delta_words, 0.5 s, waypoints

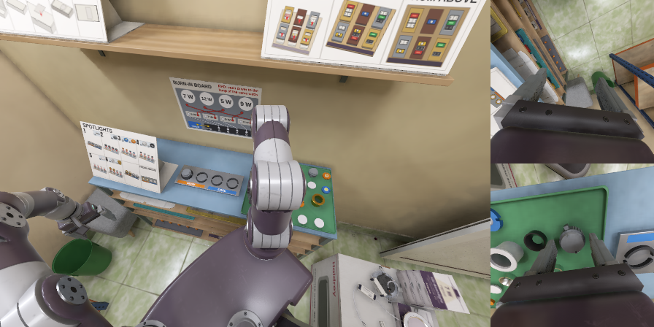R 59 771 375, 0 100 -1, -99 0 16, 63. L -569 680 210, 0 100 0, -74 0 -67, 94. Base. Head -42 53. Camera 810, 0 80 60, 100 0 0

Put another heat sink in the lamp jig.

R down 12 tipaway 0 close 24 L right 0 B500500500 E501500
